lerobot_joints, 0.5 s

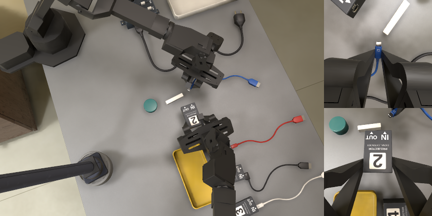R joints 53 21 102 35 31 121, 323 -26 53, 6 56 -82, 100 -9 1, 45. L joints 47 34 74 7 72 75, 381 86 44, -9 -7 -99, -50 87 -1, 10. Camera 153 -141 920, 12 22 -97, 88 -48 0
{"right_j1.pos": 52.7, "right_j2.pos": 21.1, "right_j3.pos": 102.4, "right_j4.pos": 35.1, "right_j5.pos": 30.5, "right_j6.pos": 121.2, "right_grip.pos": 68, "left_j1.pos": 47.4, "left_j2.pos": 34.3, "left_j3.pos": 74.3, "left_j4.pos": 7.0, "left_j5.pos": 72.2, "left_j6.pos": 75.1, "left_grip.pos": 15}

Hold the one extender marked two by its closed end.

{"right_j1.pos": 48.7, "right_j2.pos": 27.8, "right_j3.pos": 92.4, "right_j4.pos": 37.4, "right_j5.pos": 39.9, "right_j6.pos": 111.0, "right_grip.pos": 53, "left_j1.pos": 47.2, "left_j2.pos": 30.2, "left_j3.pos": 80.0, "left_j4.pos": 7.3, "left_j5.pos": 68.1, "left_j6.pos": 95.0, "left_grip.pos": 7}
